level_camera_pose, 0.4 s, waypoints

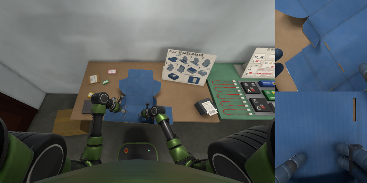R 73 929 296, 4 98 17, 100 -4 -2, 43, tips 0 -31 145, 12 29 147, -12 29 147. L -133 772 325, 10 90 43, 74 22 -63, 112, tips 0 65 146, 12 -64 147, -12 -64 146. Base. Head 0 60. Camera 1771, 0 87 50, 100 0 0
R518732324504598517600496498043t500500500i500500500m500500500 L467693331510590543574522437112t500500500i500500500m500500500 B500500500 E500500

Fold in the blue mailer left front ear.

R518735323506598517600495498057t500487502m500503502 L466710315513591539561524424112t500499500i500501500
